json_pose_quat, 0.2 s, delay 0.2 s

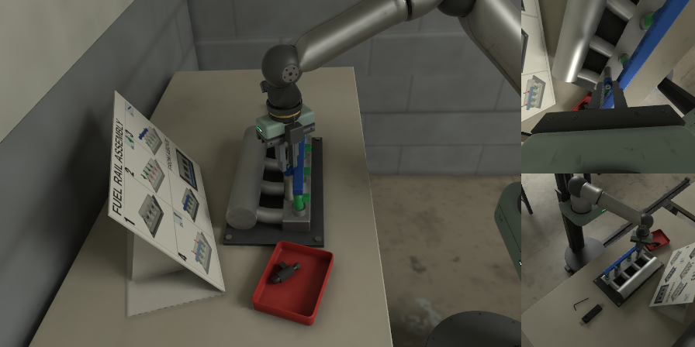R 603 -36 146, 0 0 -100, -84 -54 0, 16. Camera 542 707 729, 12 -77 -63, -99 -10 -8
{"arm": {"position": [0.603, -0.036, 0.146], "rotation": [0.000, -0.879, 0.478, 0.001], "gripper": 0.016}}

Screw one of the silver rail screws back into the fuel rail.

{"arm": {"position": [0.604, -0.037, 0.145], "rotation": [0.001, -0.999, 0.042, 0.001], "gripper": 0.000}}
